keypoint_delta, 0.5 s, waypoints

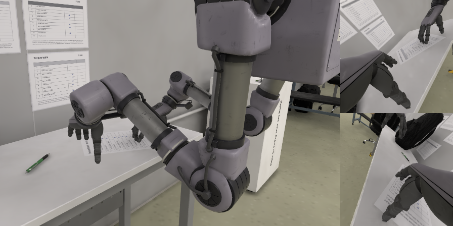R -50 405 1019, -12 99 -7, -85 -14 -51, 96, tips 15 -12 123, 26 105 124, 5 106 125, -16 106 122, -40 102 103. L -200 331 749, -3 98 21, 40 20 -89, 96, tips 15 12 123, 26 -105 124, 5 -106 125, -16 -106 122, -40 -102 103. Base. Camera 1177, 1 29 96, 100 -4 0

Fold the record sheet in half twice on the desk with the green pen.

R500499501499501499499501499r500500500 L499500501 B563520406
